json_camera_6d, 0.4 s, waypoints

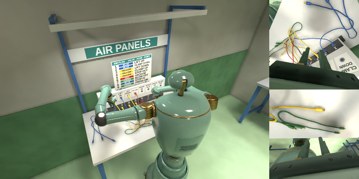R 282 200 1375, 35 91 22, 72 -41 56, 31. L -201 154 1237, 16 72 68, -84 -25 47, 31. Base. Camera 1079, -4 -83 -55
{"right": {"position": [0.282, 0.200, 1.375], "rotation": [-0.600, 0.039, 0.799, 0.720, -0.408, 0.561], "gripper": 0.031}, "left": {"position": [-0.201, 0.154, 1.237], "rotation": [-0.510, 0.648, -0.565, -0.845, -0.254, 0.471], "gripper": 0.031}, "base": [0.000, 0.000, 0.000]}

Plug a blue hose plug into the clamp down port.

{"right": {"position": [0.282, 0.200, 1.375], "rotation": [-0.600, 0.039, 0.799, 0.720, -0.408, 0.561], "gripper": 0.031}, "left": {"position": [-0.201, 0.154, 1.237], "rotation": [-0.510, 0.648, -0.565, -0.845, -0.254, 0.471], "gripper": 0.031}, "base": [-0.019, 0.074, 0.050]}
